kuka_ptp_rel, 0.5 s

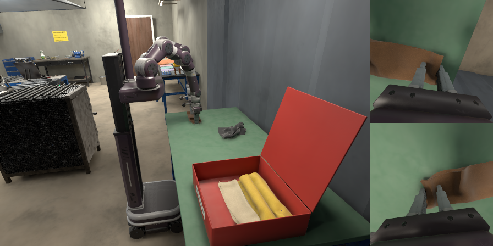R joints -36 53 51 58 6 17 32, 374 51 14, 0 3 -100, 2 100 3, 28. L joints 11 47 54 74 21 6 -33, 377 244 14, -1 -4 -100, 2 100 -4, 30. Torso joints 888. Base. Camera 111 -1379 631, 11 91 -40, 99 -14 -4

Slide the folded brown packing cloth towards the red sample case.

R: PTP_REL {A1 0.07, A2 0.21, A3 -0.23, A4 -0.19, A5 -0.30, A6 0.30, A7 0.19}
R: GRIP(23.4)
L: PTP_REL {A1 -0.04, A2 0.61, A3 -0.92, A4 0.43, A5 -0.59, A6 -0.06, A7 0.63}
L: GRIP(23.9)
